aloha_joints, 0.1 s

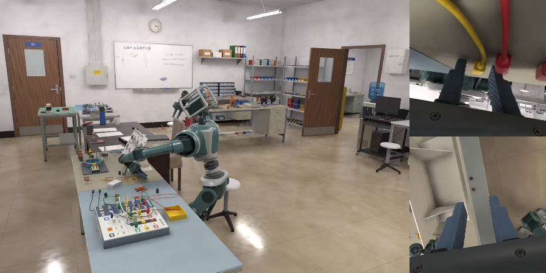R joints 113 69 -61 113 -80 114 92, 385 -328 402, 44 1 -90, -65 -69 -32, 30. L joints 76 25 -100 60 -54 101 -128, 415 136 15, -73 -24 -64, 31 -95 0, 30. Torso joints 354. Base. Camera -714 2009 846, 33 -92 -23, -94 -34 2
[1.320, 0.428, -1.743, 1.046, -0.939, 1.757, -2.236, 0.27, 1.968, 1.197, -1.073, 1.971, -1.402, 1.985, 1.612, 0.27, 0.354, 0.000, 0.000, 0.000]

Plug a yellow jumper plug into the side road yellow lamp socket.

[1.320, 0.428, -1.746, 1.050, -0.946, 1.750, -2.232, 0.00, 1.969, 1.194, -1.073, 1.968, -1.402, 1.988, 1.614, 0.27, 0.353, 0.000, 0.000, 0.000]
